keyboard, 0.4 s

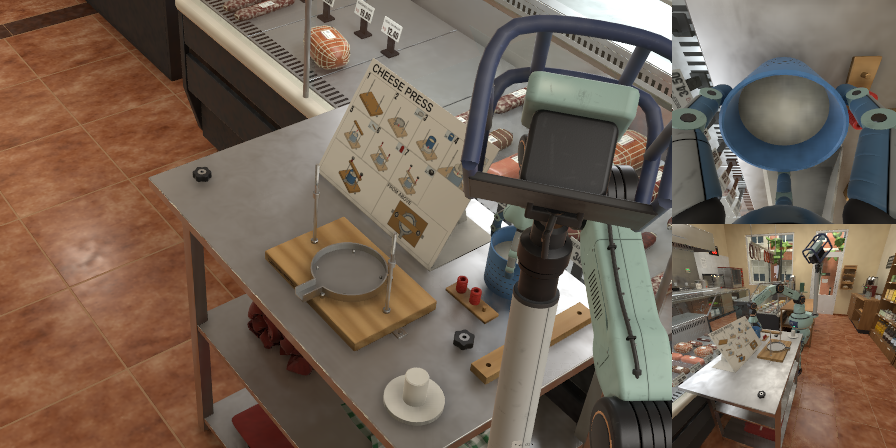R 437 1307 1469, 0 100 0, -99 0 -10, 123, tips 0 -69 147, 60 35 147, -60 35 147. Base. Camera 1388, 3 65 76, 100 -4 0

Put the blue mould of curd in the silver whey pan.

> x20 thumb 0 15 2 index -27 -16 0 middle 27 -16 0
